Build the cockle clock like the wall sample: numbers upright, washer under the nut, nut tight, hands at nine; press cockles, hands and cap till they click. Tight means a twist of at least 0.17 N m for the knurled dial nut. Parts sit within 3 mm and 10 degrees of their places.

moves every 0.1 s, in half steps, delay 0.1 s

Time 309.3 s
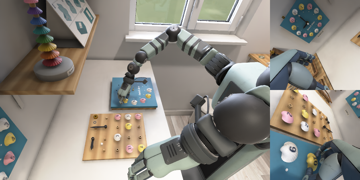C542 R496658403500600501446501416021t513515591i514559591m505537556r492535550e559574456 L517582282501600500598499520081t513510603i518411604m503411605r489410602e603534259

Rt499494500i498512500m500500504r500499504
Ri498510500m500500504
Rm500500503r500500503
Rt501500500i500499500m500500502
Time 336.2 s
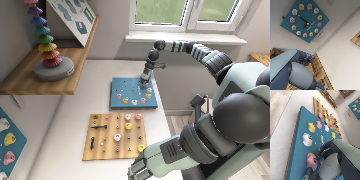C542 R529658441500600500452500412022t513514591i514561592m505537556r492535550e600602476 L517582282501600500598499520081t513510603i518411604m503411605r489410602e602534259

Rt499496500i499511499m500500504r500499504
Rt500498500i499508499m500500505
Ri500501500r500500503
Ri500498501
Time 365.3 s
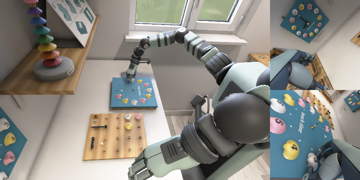C542 R506658452500600499453500412018t514518590i514560591m505537557r492535551e577581470 L517582282501600500598499520081t513510603i518411604m503411605r489410602e603534259

Rt500501499i501496499
Rt500501500i500499500
Rt500499500i500501500
hold
Rt500499500i500501500
Rt500498500i500502500
Rt499496500i499504500
Rt499492500i499509500m500500502r500500501
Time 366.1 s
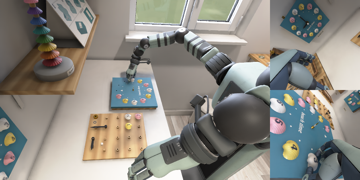C542 R506659452500600500453500412020t514516590i514561591m505537557r492535551e577581470 L517582282501600500598499520081t513510603i518411604m503411605r489410602e603534259

Rt498494500i498510500m500500504r500499503
Rt499495500i499509500m500500504r500499504
Rt500496500i500503500m500500503
Ri500499500m500500502r500500502
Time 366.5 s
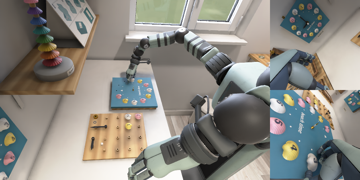C542 R506658452500600500453500412031t512510591i513571591m505536561r492534554e577581470 L517582282501600500598499520081t513510603i518411604m503411605r489410602e603534259

Ri500497500
R504500501m500500501
R504498501
R504496501t501499500
R503492501
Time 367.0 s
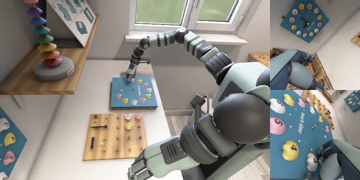C542 R506658452500600500453500412031t512509591i513568591m505536562r492534555e577581470 L517582282501600500598499520081t513510603i518411604m503411605r489410602e603534259

R502484499t501500500
R503480497t500502500
R501480491
R497482484
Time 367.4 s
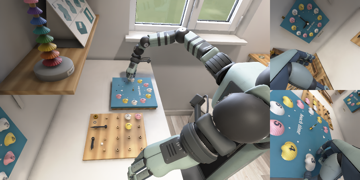C542 R506656452500600500453500412030t513510591i513568591m505536562r492534555e578581470 L517582282501600500598499520081t513510603i518411604m503411605r489410602e603534259

R493488477
R491492471
R493498477
R498500486
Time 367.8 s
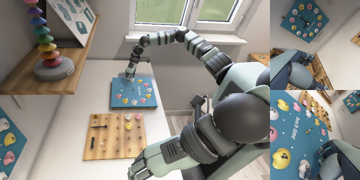C542 R504654447500600500453500412029t513510591i513568591m505536562r492534555e576579469 L517582282501600500598499520081t513510603i518411604m503411605r489410602e603534259

R501504496
R504508499
R506518500
R509526501
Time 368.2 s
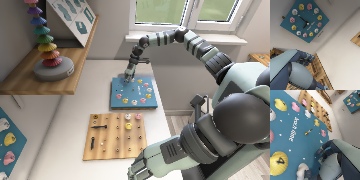C542 R503655447500600499453500412029t513511591i513568591m505536562r492534555e576580469 L517582282501600500598499520081t513510603i518411604m503411605r489410602e603534259

R512536505
R513542507
R512542505
Rt502498500
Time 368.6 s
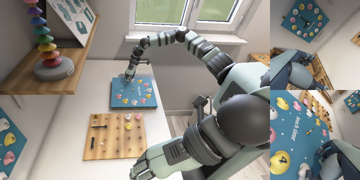C542 R504655447498600501453500412027t511512590i513568591m505536562r492534555e575580469 L518582281500600500598500520081t513510603i518411604m503411605r489410602e602534259

R510540505t503497501
Rt504497501
R510536505t504496501
R505516503t504496501
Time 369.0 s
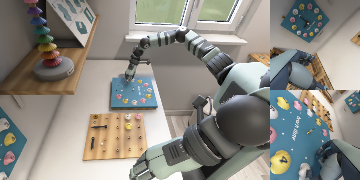C542 R504656447499600502453501412027t511512590i513568591m505536562r492534555e575580469 L518582281500600500598500520081t513510603i518411604m503411605r489410602e602534259

R500494500t505496501
R499474498t505496501
R505456490
R513448462t499501500
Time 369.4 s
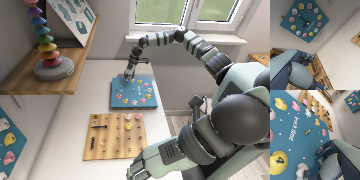C542 R503653446501600500453501412031t516508591i513568591m505536562r492534555e576578469 L517582282501600500598499520081t513510603i518411604m503411605r489410602e603534259

R518456431t497502499
R520476408500498500500
R518494398t498501500
R519500392500496500500
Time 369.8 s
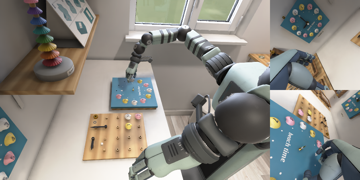C542 R506646431500600500454500411029t513510591i513568591m505536562r492534555e578577470 L518582282501600500598499520081t513510603i518411604m503411605r489410602e603534259

R522500390
R524498390500496500500e469486480
R522498390
R521500391
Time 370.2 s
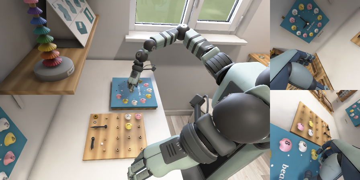C542 R510646408500600500456500410029t513510591i513568591m505536562r492534555e572574466 L517582282501600500598499520081t513510603i518411604m503411605r489410602e603534259

R521500391498498501500
R521504393500496500500
R521510399
R517528426499498503500
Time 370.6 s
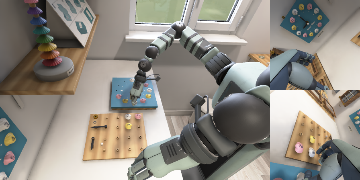C542 R514647385501600501458501409029t513510591i513568591m505536562r492534555e561568456 L517582282501600500598499520081t513510603i518411604m503411605r489410602e603534259

R510540457499498503500
R503538484500496500500
R501524497
hold
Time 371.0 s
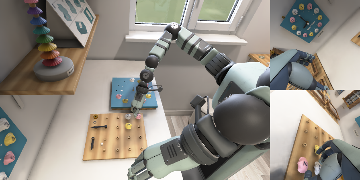C542 R515654377500600501459501409029t513510591i513568591m505536562r492534555e556570451 L517582282501600500598499520081t513510603i518411604m503411605r489410602e603534259

hold
R502498499
hold
hold
hold
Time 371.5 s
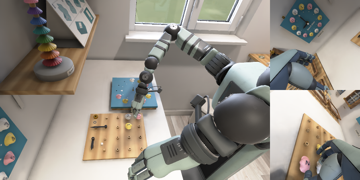C542 R515655377500600500459500409029t513510591i513568591m505536562r492534555e556570451 L517582282501600500598499520081t513510603i518411604m503411605r489410602e603534259

hold
hold
R501500502
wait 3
R504510499498498501500
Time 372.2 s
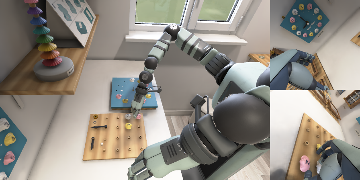C542 R515655378500600500459500409029t513510591i513568591m505536562r492534555e556570451 L517582282501600500598499520081t513510603i518411604m503411605r489410602e603534259

R504522499
R504528499
R501526497e490520495
R502520499
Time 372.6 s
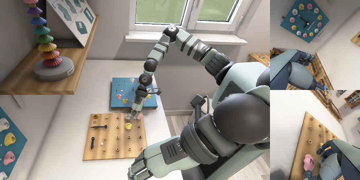C542 R515661377500600500460500408029t513510591i513568591m505536562r492534555e554573451 L517582282501600500598499520081t513510603i518411604m503411605r489410602e603534259

R502512499
R502506499
hold
hold
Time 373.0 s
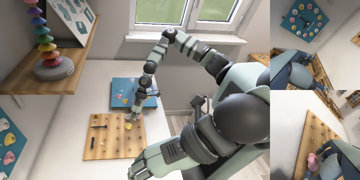C542 R515662377500600500460500408029t513510591i513568591m505536562r492534555e554575451 L517582282501600500598499520081t513510603i518411604m503411605r489410602e603534259

hold
Rt501505499i500497500
Rt501506500i500495501
hold
Ri501495500
Rt500497500i501495500
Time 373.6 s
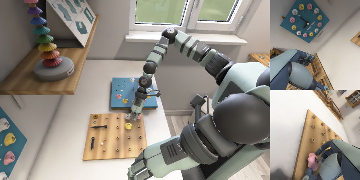C542 R515662377500600500460500408022t513515591i513564592m505536562r492534555e554575451 L517582282501600500598499520081t513510603i518411604m503411605r489410602e603534259

Ri501495500
Rt500499500i500499500
Rt500503500i500498499m500500499
Rt500504499i500497498m500500498r500500498
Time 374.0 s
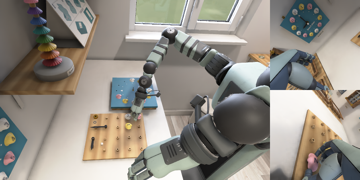C542 R515662377500600500460500408022t513514591i514560592m505536562r492534555e554575451 L517582282501600500598499520081t513510603i518411604m503411605r489410602e603534259

Rt500504499i500496499m500500497
Rt501505499i501495499m500500497r500500498
R502496499m500500497r500500498
R502494499t500504499r500500498
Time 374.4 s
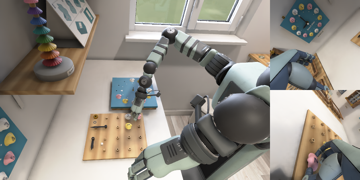C542 R515662377500600500460500408019t514516591i514559591m505536559r492534553e554575451 L517582282501600500598499520081t513510603i518411604m503411605r489410602e603534259

R503490501t500504499i501495499m500500498r500500498
R503482501r500501498
R502472499
R501456504t500502499m500501499
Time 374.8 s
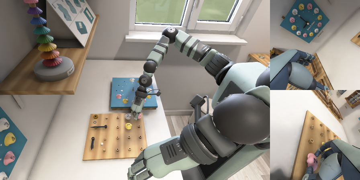C542 R515659377500600500460500408017t514518591i515558592m505537557r492535550e555573451 L517582282501600500598499520081t513510603i518411604m503411605r489410602e603534259

R499436511t500501499i500496498
R492436534500502500500
R481454567i500496499
R472476592500504500500
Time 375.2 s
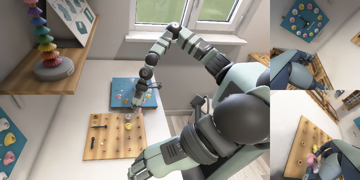C542 R514648382500600499460499409017t514518591i514558591m505537556r492535550e562569457 L517582281501600500598499520081t513510603i518411604m503411605r489410602e603534259

R469490602
R469498602502504499500e533522534
R469498602e527518525
R469498602500504500500
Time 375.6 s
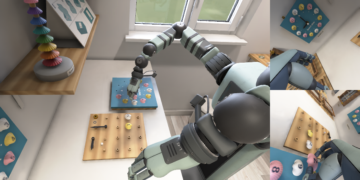C542 R507646404500600499457500410017t514518591i514558592m505537556r492535550e569573464 L517582282501600500598499520081t513510603i518411604m503411605r489410602e603534259

R469498602
R469500602502504499500
R468496600
R468498600501504502500
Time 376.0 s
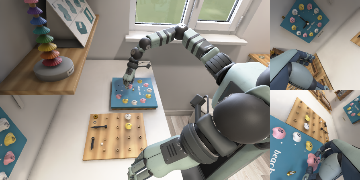C542 R500646426500600499455500411017t514518591i514558592m505537556r492535550e571574466 L517582282501600500598499520081t513510603i518411604m503411605r489410602e603534259

R468502600t500502499
R474514586500504500500
R482528556i501495498r500500499
R492534528502504499500t500502499m500500499
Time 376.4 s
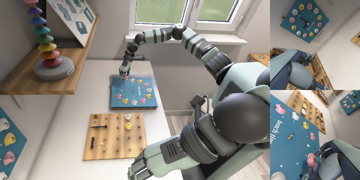C542 R494648445500600499453499412017t514518591i514558592m505537556r492535550e567575463 L517582282501600500598499520081t513510603i518411604m503411605r489410602e603534259

R499526509
R502514499501504502500t499501499i500496498
Rm500500501
hold
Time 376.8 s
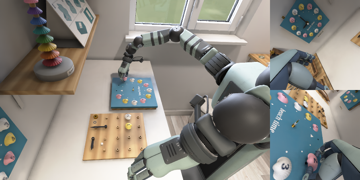C542 R493654448500600500451499413017t514518591i514558592m505537555r492535549e567577463 L517582282501600500598499520081t513510603i518411604m503411605r489410602e603534259

Ri501496499r500500501
hold
hold
hold
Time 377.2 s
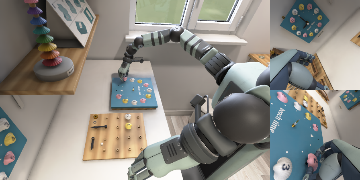C542 R493654448500600500451499413017t513518590i515558592m505537556r492535550e567577463 L517582282501600500598499520081t513510603i518411604m503411605r489410602e603534259

hold
hold
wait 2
R503500497502510499500
R503504497502518499500
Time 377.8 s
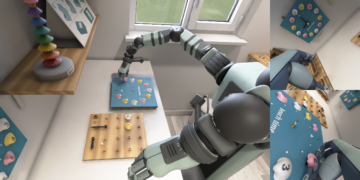C542 R493654447500600500449500414017t513518590i515558592m505537556r492535550e567577464 L517582282501600500598499520081t513510603i518411604m503411605r489410602e603534259

R503504497500514500500
R502504499500506500500
R502506499
R501508497
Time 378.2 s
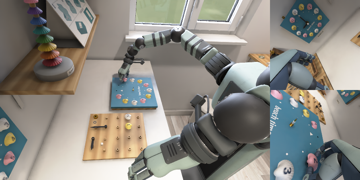C542 R493655448500600500443500418017t513518590i515558592m505537556r492535550e569578465 L517582282501600500598499520081t513510603i518411604m503411605r489410602e603534259

R501510497
R502510499
R504510499
R504506499
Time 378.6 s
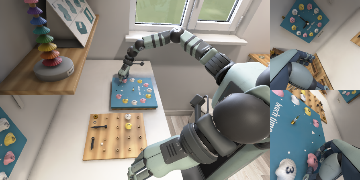C542 R493658447500600500443500418017t513518590i515558592m505537556r492535550e568579465 L517582282501600500598499520081t513510603i518411604m503411605r489410602e603534259

Rt501501500
hold
hold
Ri500498499
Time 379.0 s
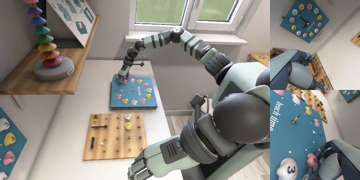C542 R493658447500600500443500418017t513518591i515558592m505537556r492535550e568579465 L517582282501600500598499520081t513510603i518411604m503411605r489410602e603534259

Rt499500500i500499500
Rt500499500i500501500
hold
Rt500498500i500502500
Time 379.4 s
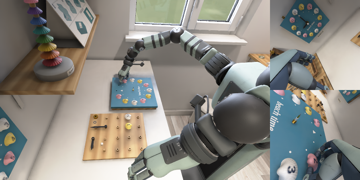C542 R493658447500600500443500418018t513517591i514559592m505537556r492535550e568579465 L517582282501600500598499520081t513510603i518411604m503411605r489410602e603534259

Rt500498500i500502500
Rt499495500i499506500
Rt498493500i499511499m500499503r500499503
Rt499496500i498511499m500499504r500499504
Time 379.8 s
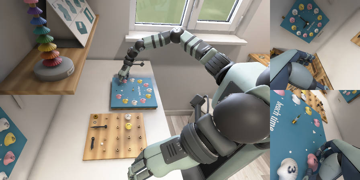C542 R493658447500600500443500418028t512511591i514567591m505537558r492534552e568579465 L517582282501600500598499520081t513510603i518411604m503411605r489410602e603534259

Rt501498500m500500505r500499504
Ri499500500
Ri500497501m500500502r500500502
hold
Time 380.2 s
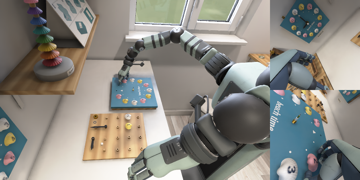C542 R493658447500600500443500418030t513510591i513568592m505537562r492534556e568579465 L517582282501600500598499520081t513510603i518411604m503411605r489410602e603534259

hold
Ri500499500
hold
R502496499
R502492499
R501486497
R503480497
